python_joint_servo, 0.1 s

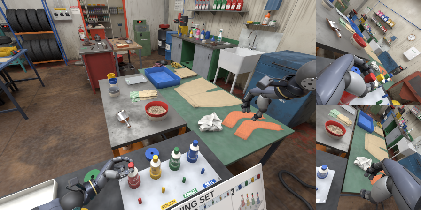R joints 130 71 -118 110 83 -64 38, 537 -343 1221, 1 0 -100, 100 4 1, 32, tips 15 23 124, 24 71 126, 6 71 125, -10 41 66, -22 40 59. L joints 14 56 -57 107 50 20 82, 461 114 1001, 14 -99 -5, -99 -14 0, 18, tips 15 -30 124, 24 -63 125, 6 -64 125, -10 -43 56, -22 -42 51. Torso joints 811. Base. Head 0 35. Camera 138 0 1539, 82 0 -57, 0 -100 0
right.servo_j([2.265, 1.236, -2.065, 1.917, 1.442, -1.121, 0.669])
right.gripper.move(0.032)
right.move_thumb(0.015, 0.023, 0.124)
right.move_index(0.024, 0.071, 0.126)
right.move_middle(0.006, 0.071, 0.125)
right.move_ring(-0.010, 0.041, 0.066)
right.move_little(-0.022, 0.040, 0.059)
left.servo_j([0.241, 0.983, -0.989, 1.861, 0.878, 0.342, 1.432])
left.gripper.move(0.018)
left.move_thumb(0.015, -0.030, 0.124)
left.move_index(0.024, -0.063, 0.125)
left.move_middle(0.006, -0.064, 0.125)
left.move_ring(-0.010, -0.043, 0.056)
left.move_little(-0.022, -0.042, 0.051)
torso.move(0.811)
base.move(0.000, 0.000, 0.000)
head.move(-0.001, 0.612)

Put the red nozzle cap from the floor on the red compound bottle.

right.gripper.move(0.033)
right.move_thumb(0.016, 0.024, 0.124)
right.move_index(0.024, 0.071, 0.125)
left.servo_j([0.244, 0.979, -0.997, 1.850, 0.872, 0.351, 1.437])
left.gripper.move(0.004)
left.move_thumb(0.016, -0.039, 0.122)
left.move_index(0.023, -0.058, 0.123)
left.move_middle(0.006, -0.061, 0.124)
head.move(0.002, 0.613)
